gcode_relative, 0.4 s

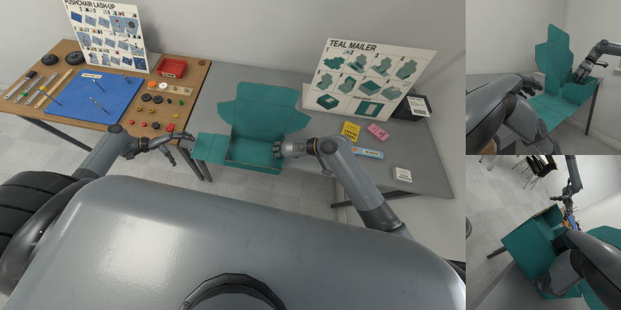R 431 -132 842, 31 18 -93, -19 97 13, 21, tips 17 28 123, 25 66 125, 6 65 124, -14 63 120. L 347 281 852, -14 -78 -62, -83 43 -36, 96, tips 16 21 118, 30 -113 119, 6 -115 120, -19 -114 116. Base. Head 12 66. Camera 109 13 1455, 40 9 -91, 21 -98 0

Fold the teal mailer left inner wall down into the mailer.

T1 G91 G1 X0.0 Y0.0 Z0.0 A0.0 B0.0 C0.0 S33.2
T1 M100 (ring) -0.5 4.9 1.0
T2 G91 G1 X-0.6 Y1.6 Z-1.6 A0.7 B-0.5 C-0.8 S96.0
T2 M100 (thumb) 1.0 8.9 -7.6
T2 M100 (index) 0.8 -9.9 -8.1
T2 M100 (middle) 0.0 -11.0 -8.3
T2 M100 (ring) -1.1 -11.3 -8.6
